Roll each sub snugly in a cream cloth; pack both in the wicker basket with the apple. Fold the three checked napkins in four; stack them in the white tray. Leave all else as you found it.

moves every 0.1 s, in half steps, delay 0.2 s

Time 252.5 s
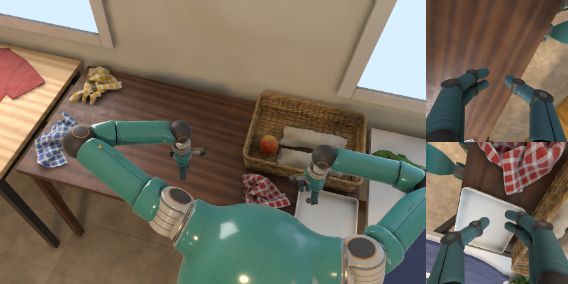C554 R584783402501600499483501599024t500479645i512521646m488520646e654722371 L478787424500600500505500400025t500521644i512479646m488479646e411707398

R467504533500466502500t500499501 L546506471500474500500t500502501
R467504533500466502500 L544508473498474500500
R467504533502466500500 L544508473500474500500e531522536
R466504531502468500500 L542508473500474500500
R466504529500468500500 L542506473500476500500
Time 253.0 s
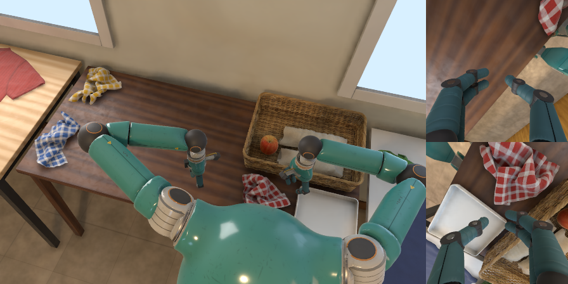C554 R575784410500600499453501588028t500477646i512522647m488522646e645723380 L490789417500600500529500404028t500523645i512478647m488478647e417714407

R466506529500466500500 L540508473498476500500
R466506529500466500500 L538508475500476500500
R466506527502466500500 L536510473500476500500
R466508527502468500500 L536510473500478500500
R466510527502468500500 L536512475500480498500
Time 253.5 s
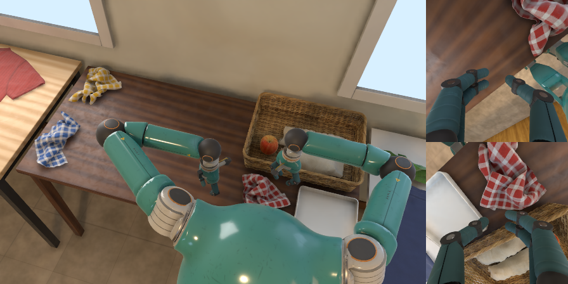C554 R566785418501600500428501570028t500477646i512522647m488522646e635724388 L501791410500600500550500413028t500523646i512478647m488478647e426722416

R466514527502466500500 L536512475500480500500
R466516527502466500500 L534514473500480500500
R466518525502466500500 L534516475500480500500
R466520525502466500500 L532516475500480500500
R466522525502468500500 L532518475500480500500
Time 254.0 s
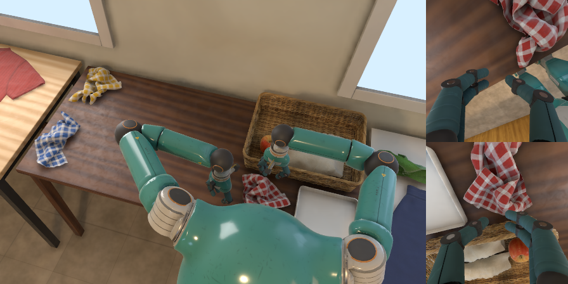C554 R557789425501600501410500544028t500477646i512522647m488522646e625726393 L510795403500600500566500424028t500523646i512478647m488478647e437730422

R468524523502468500500e464504515 L530518476500480500500
R468524523502466500500 L530520476500480500500e540528509
R466526523502466500500 L528520476500480500500e540528507
R468526523502466500500 L528520476500480498500
R468530521500466500500 L526524476498480500500
